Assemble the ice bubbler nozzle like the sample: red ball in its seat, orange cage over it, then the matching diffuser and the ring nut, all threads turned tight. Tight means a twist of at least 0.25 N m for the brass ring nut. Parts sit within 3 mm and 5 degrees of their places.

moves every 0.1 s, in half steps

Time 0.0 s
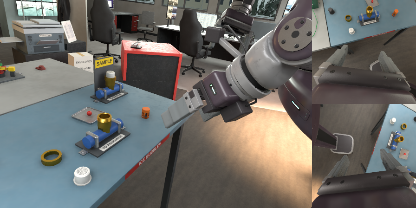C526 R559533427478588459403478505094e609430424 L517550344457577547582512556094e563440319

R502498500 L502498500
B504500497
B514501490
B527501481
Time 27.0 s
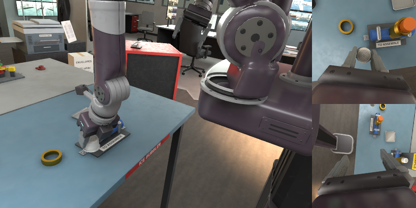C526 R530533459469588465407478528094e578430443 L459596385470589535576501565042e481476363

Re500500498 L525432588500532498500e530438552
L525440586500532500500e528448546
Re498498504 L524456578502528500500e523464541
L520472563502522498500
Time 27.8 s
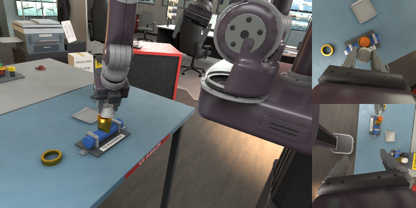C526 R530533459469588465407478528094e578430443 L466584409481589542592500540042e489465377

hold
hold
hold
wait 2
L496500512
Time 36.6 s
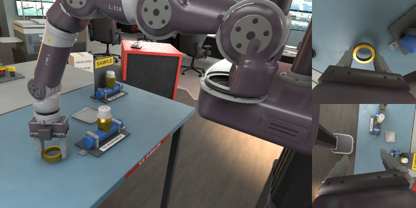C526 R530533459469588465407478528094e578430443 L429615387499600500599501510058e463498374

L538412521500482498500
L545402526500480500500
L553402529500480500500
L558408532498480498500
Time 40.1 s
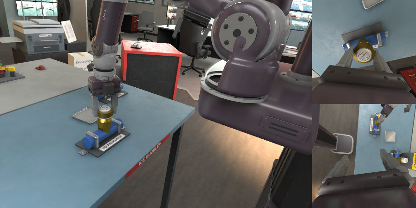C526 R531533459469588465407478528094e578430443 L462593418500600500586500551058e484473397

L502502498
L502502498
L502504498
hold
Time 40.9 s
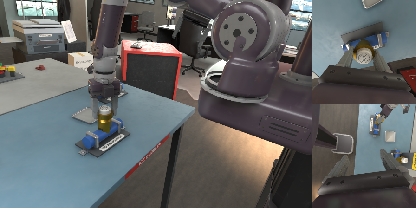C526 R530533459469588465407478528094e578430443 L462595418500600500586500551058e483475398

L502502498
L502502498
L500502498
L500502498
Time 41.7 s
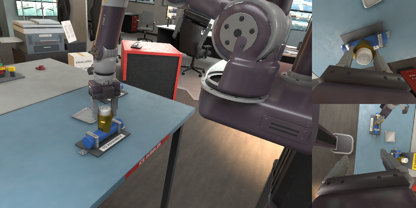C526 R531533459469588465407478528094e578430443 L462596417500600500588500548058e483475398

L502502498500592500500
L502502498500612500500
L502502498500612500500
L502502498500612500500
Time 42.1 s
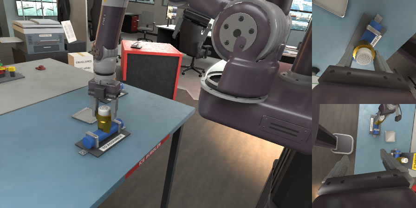C526 R530533459469588465407478528094e578430443 L462596417500600500596500471058e483475398

L502502498500612500500
L502502498500612500500
L502502498500614500500
L502502498500612500500
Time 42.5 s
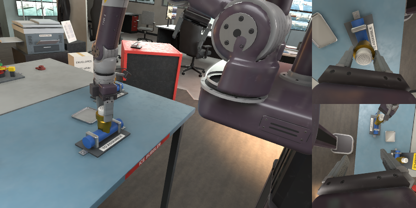C526 R531533459469588465407478528094e578430443 L462596417500600500544500410058e483475398

L502502498500612500500
L502502498500614498500
L502502498500614498500
L502502498500614500500
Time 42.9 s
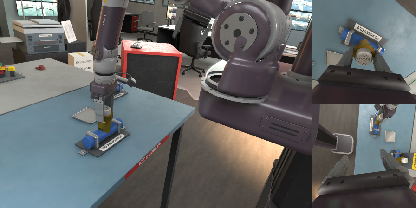C526 R531533459469588465407478528094e578430443 L462596417500600500464500407058e483476398

L502502498500612500500
L502502498500614500500
L502502498500612500500
L502502498500612500500
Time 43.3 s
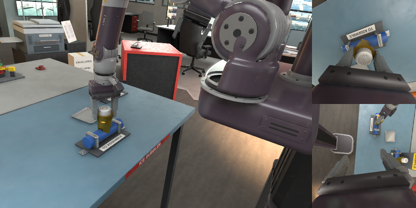C526 R531533459469588465407478528094e578430443 L462596417500600500407500463058e483476398

L502502498500614500500
L502502498500612500500
L502502498500614500500
L502502498500614500500
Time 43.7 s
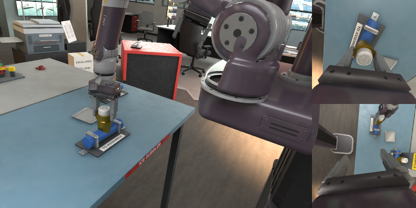C526 R531533459469588465407478528094e578430443 L462596417500600500410499543058e483476398

L500502498500612500500
L500502498500612500500
L500502498500612500500
L500502498500612500500
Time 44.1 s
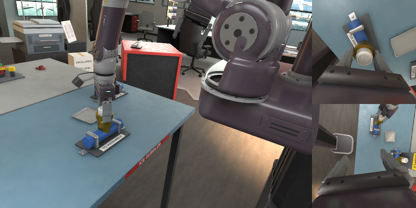C526 R531533459469588465407478528094e578430443 L462596417500600500469500595058e483476397

L500502498500612500500
L500502498500614500500
L500502498500606500500
L500502498500568500500
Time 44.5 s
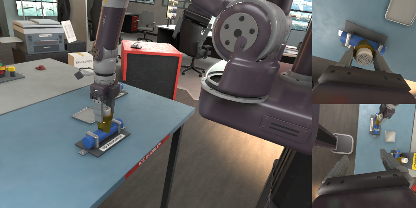C526 R531533459469588465407478528094e578430443 L462596417500600500543500590058e483476397

L500502498500526500500
hold
hold
L500498498
hold
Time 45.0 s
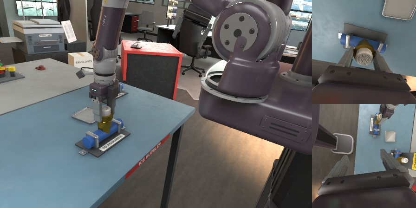C526 R531533459469588465407478528094e578430443 L462596417500600500548500588058e483476397

hold
hold
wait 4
L500498498500500500510
hold
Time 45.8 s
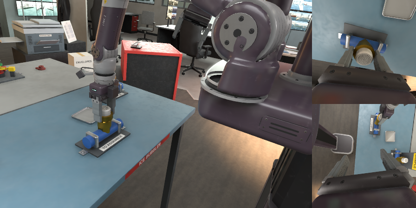C526 R531533459469588465407478528094e578430443 L462596417500600500548500588068e483476397

hold
hold
hold
L502500498500472500500
L502502498500426500500
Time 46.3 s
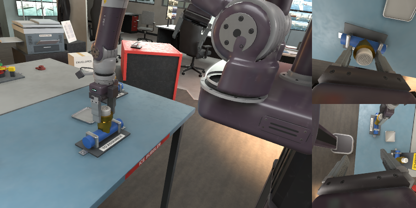C526 R531533459469588465407478528094e578430443 L462596417500600500541500591068e483476397

L502502498500396500500
L502500498498388500500
L500498498498386500500
L500498498500386502500
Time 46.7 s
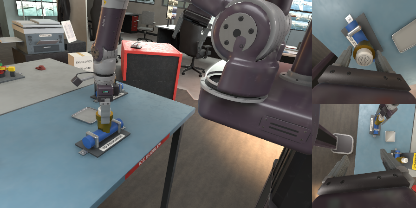C526 R530533459469588465407478528094e578430443 L462597417500600500464500593068e483476397

L500498498500386502500
L502498498500386500500
L502498500500386500500
L502498498500386500500
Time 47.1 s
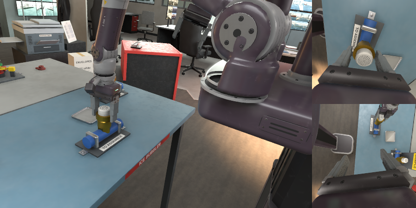C526 R531533459469588465407478528094e578430443 L462597417500600500407500536068e484476397

L500498498500386500500
L500498498500388500500
L502500498500386500500
L502500498500386500500
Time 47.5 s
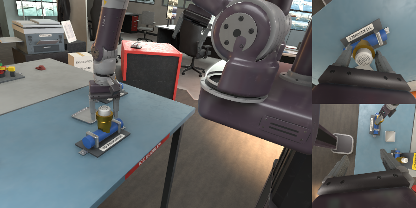C526 R530533459469588465407478528094e578430443 L462597417500600500411500455068e484476397

L502498498500388500500
L500498498500386500500
L500498498500386500500
L500498498500388500500
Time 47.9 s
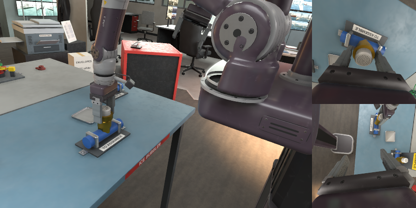C526 R531533459469588465407478528094e578430443 L462597417500600500473500404068e484477397

L502498500500386502500
L502498500500388502500
L502498498500388500500
L501498496500388500500
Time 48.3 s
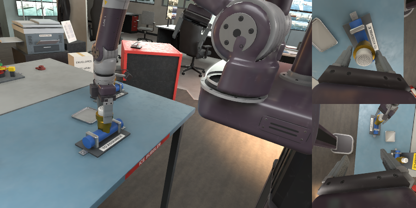C526 R531533459469588465407478528094e578430443 L462597417500600500554500416068e484477397

L500498498500388500500
L502498498500388500500
L502498498500386500500
L500498500500386502500
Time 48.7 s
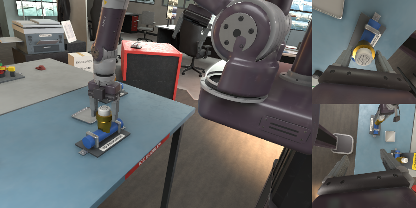C526 R530533459469588465407478528094e578430443 L462597417501600500599499483068e484477397

L500498500500388502500
L502500498500388502500
L502500498500416500500
L502498498500460500500
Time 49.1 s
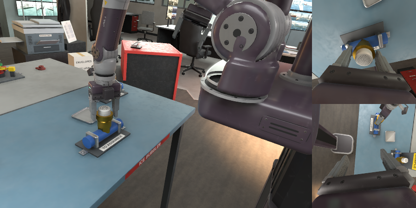C526 R531533459469588465407478528094e578430443 L462597417500600500583500555068e484477397

L500498498500490500500
L500498498500500500482
hold
hold
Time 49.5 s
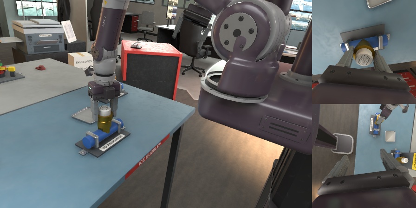C526 R531533459469588465407478528094e578430443 L462597417500600500581500559058e484477397

hold
hold
L500498498500528500500
L500498498500574500500
L500500498502604500500
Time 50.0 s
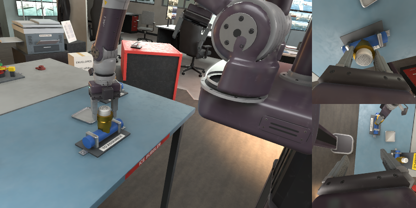C526 R531533459469588465407478528094e578430443 L462597417500600500593500537058e484477397

Re500502500 L500500498502612500500e494498503
L500498498500614500500
L500498498500612500500
L500498498500612500500
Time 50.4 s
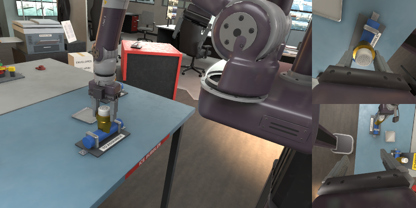C526 R531533459469588465407478528094e578430443 L462597417500600500590500457058e484476398

L500498498500614500500
L500498498500612500500
L500498498500614498500
L500498498500614498500
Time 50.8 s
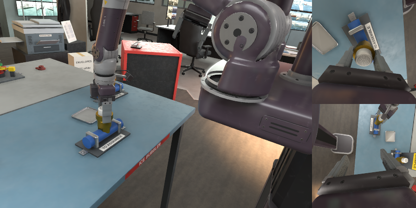C526 R531533459469588465407478528094e578430443 L462597417500600500529500404058e484476397

L500498498500614500500
L500498498500614500500
L500498498500614500500
L500498498500614500500
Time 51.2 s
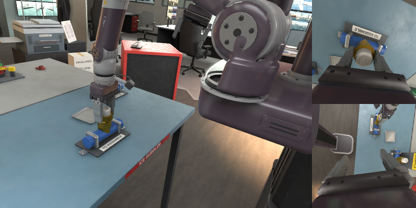C526 R531533459469588465407478528094e578430443 L462597417500600500449500414058e484477397

L500498498500614500500
L500498498500614500500
L500498498500614500500
L500498498500614500500
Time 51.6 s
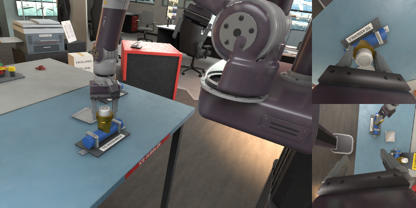C526 R531533459469588465407478528094e578430443 L462597417500600500402500481058e484477397

L500498498500614498500
L500498498500612498500
L500498498500612498500
L500498498500614498500
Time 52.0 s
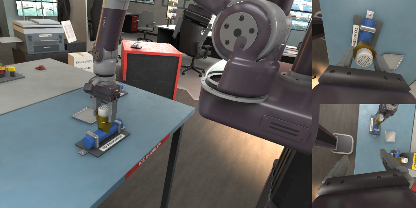C526 R531533459469588465407478528094e578430443 L462597417500600500420500560058e484477397

L502498498500614500500
L502498498500612500500
L502498498500612500500
L502498498500614500500
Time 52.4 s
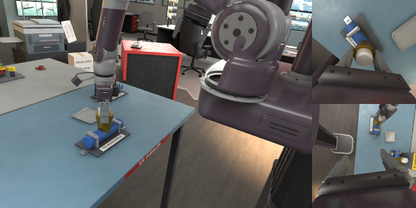C526 R530533459469588465407478528094e578430443 L462597417500600500491500600058e484477397

L502498498500612500500
L502498498500584500500
L500498498500540500500
hold
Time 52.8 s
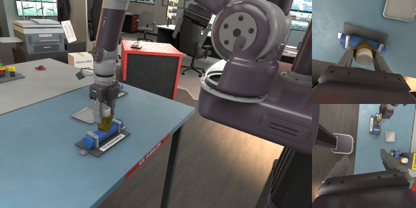C526 R530533459469588465407478528094e578430443 L462597417500600500547500588058e484477397

hold
L500498498500500500510
hold
hold
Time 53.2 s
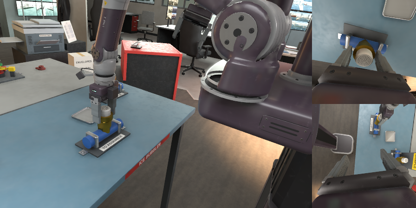C526 R531533459469588465407478528094e578430443 L462597417500600500548500588068e484477397

hold
hold
L502498498500470500500
L502498498500426500500
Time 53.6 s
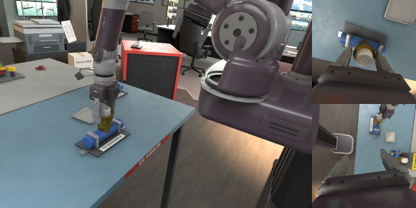C526 R531533459469588465407478528094e578430443 L462597417500600500534500594068e484477397

L502498498500396500500
L502498498500388500500
L502498498500386500500
L500498498500386500500
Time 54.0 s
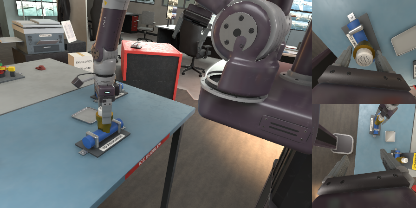C526 R530533459469588465407478528094e578430443 L462597417500600500454500589068e484477397

L500500498498388500500
L502500498498386500500
L502498498500386500500
L500498498500386502500
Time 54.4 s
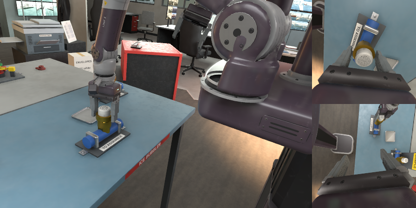C526 R530533459469588465407478528094e578430443 L462597417500600500403500526068e484477397

L500498498500388500500
L502498500500386500500
L502498498500388500500
L500498498500388500500
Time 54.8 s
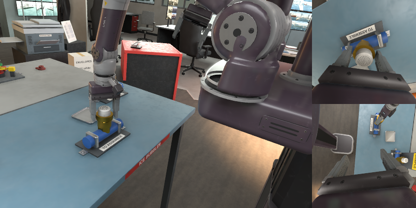C526 R530533459469588465407478528094e578430443 L462597417500600500416500446068e484477397

L500498498500388500500
L502498498500386502500
L502498498500386502500
L502498498500386500500
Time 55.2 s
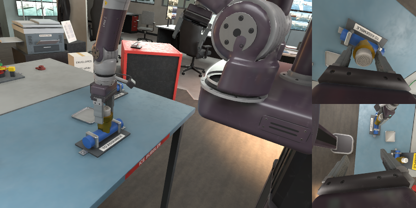C526 R531533459469588465407478528094e578430443 L462597417500600500484500401068e484477397

L500498498500386500500
L500500498500386500500
L502500498500386500500
L502498498500388500500
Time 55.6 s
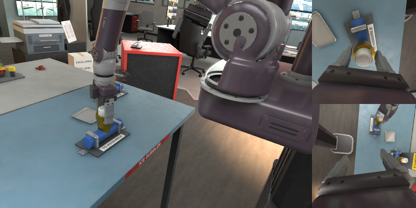C526 R530533459469588465407478528094e578430443 L462597417500600500563499422068e484477397

L500496500500388502500
L500498500500388502500
L502498498500386500500
L502498498500388500500
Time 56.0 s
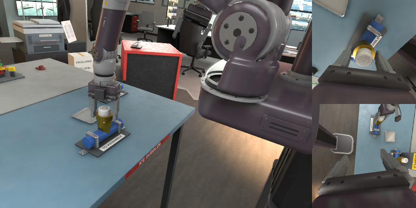C526 R531533459469588465407478528094e578430443 L462597417500600500600500494068e484477397

L502500498500386502500
L502500498500388502500
L500498498500416500500
L500498498500460500500
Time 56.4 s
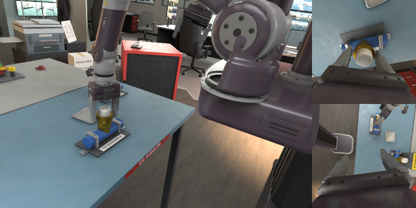C526 R531533459469588465407478528094e578430443 L462597417500600500581500558068e484477397

hold
L502498498500500500482
hold
hold
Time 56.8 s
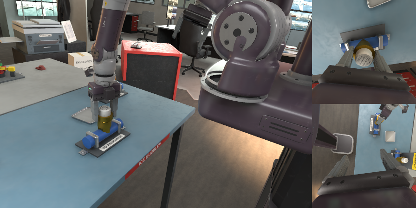C526 R531533459469588465407478528094e578430443 L462597417500600500581500559058e484478397

hold
hold
L500498498500530500500
L500498498502574500500
Re500502502 L500498498502604500500e496496503
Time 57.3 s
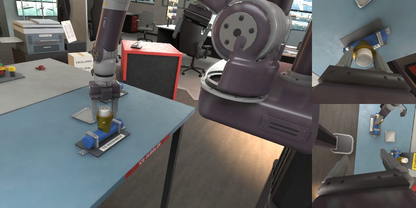C526 R531533459469588465407478528094e578430443 L462597417500600500596500528058e484478397

L500498498500612500500
L500498498500612500500
L500498498500614500500
L500498498500614498500
